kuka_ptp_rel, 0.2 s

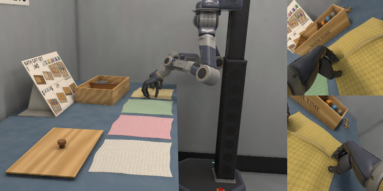R joints -1 -20 -17 113 -18 -56 25, 365 -114 16, 3 5 -100, 100 -6 3, 30, tips 15 11 125, 21 54 126, 4 59 126, -13 54 122, -28 67 110. L joints 86 28 -133 110 -8 -63 54, 379 95 16, 3 -5 -100, -100 7 -3, 34, tips 15 -11 124, 21 -57 126, 4 -64 125, -12 -57 122, -27 -66 110. Torso joints 636. Base. Camera 247 1848 475, 9 -96 -26, -99 -10 2

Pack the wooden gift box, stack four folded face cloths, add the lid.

R: GRIP(12.0)
R: SET_index({index_x 0.0, index_y -3.7, index_z -1.3})
R: SET_middle({middle_x 0.0, middle_y -3.4, middle_z 0.1})
R: SET_ring({ring_x 0.0, ring_y -3.2, ring_z 0.6})
R: SET_little({little_x -0.2, little_y -3.4, little_z 0.0})
L: GRIP(30.8)
L: SET_index({index_x 0.0, index_y 3.9, index_z -0.3})
L: SET_ring({ring_x 0.0, ring_y 3.6, ring_z 0.1})
L: SET_little({little_x 0.0, little_y 3.7, little_z 0.0})
